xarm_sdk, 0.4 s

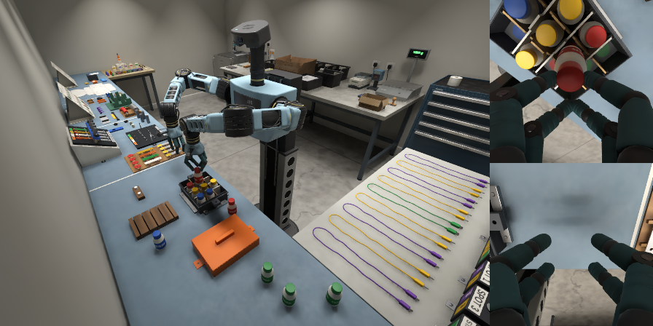R 385 -267 148, 0 0 -100, 1 -100 0, 41, tips 19 -29 131, 19 29 131, -19 28 131, -19 -28 131. L 384 -44 152, 0 0 -100, 71 -70 0, 23, tips 19 18 131, 19 -21 131, -19 -4 131, -19 7 131. Base. Camera 723 778 768, -49 -65 -57, -79 62 -3
right.set_servo_cartesian([385.3, -267.3, 148.0, -179.8, 0.1, 0.4])
right.set_gripper_position(311)
right.move_thumb(18.7, -28.6, 130.8)
right.move_index(18.6, 28.5, 131.0)
right.move_middle(-18.6, 27.8, 130.9)
right.move_ring(-18.6, -28.1, 130.7)
left.set_servo_cartesian([384.2, -44.3, 152.3, -179.9, -0.2, 45.3])
left.set_gripper_position(176)
left.move_thumb(18.6, 18.3, 130.8)
left.move_index(18.6, -21.0, 130.8)
left.move_middle(-18.6, -3.6, 130.7)
left.move_ring(-18.6, 7.2, 130.7)
base.move(0.0, 0.0, 0.0)

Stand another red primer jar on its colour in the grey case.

right.set_servo_cartesian([385.3, -267.1, 148.1, -179.8, 0.1, 0.4])
right.set_gripper_position(310)
right.move_thumb(18.7, -29.1, 130.8)
right.move_index(18.6, 28.4, 131.0)
right.move_middle(-18.6, 27.8, 130.6)
right.move_ring(-18.6, -28.2, 130.6)
left.set_servo_cartesian([383.9, -44.4, 100.5, -180.0, -0.2, 45.3])
left.set_gripper_position(64)
left.move_thumb(18.6, 9.0, 127.6)
left.move_index(18.6, -4.0, 124.8)
left.move_middle(-18.6, 12.4, 122.3)
left.move_ring(-18.6, -8.1, 123.3)
base.move(0.1, 0.0, 0.0)
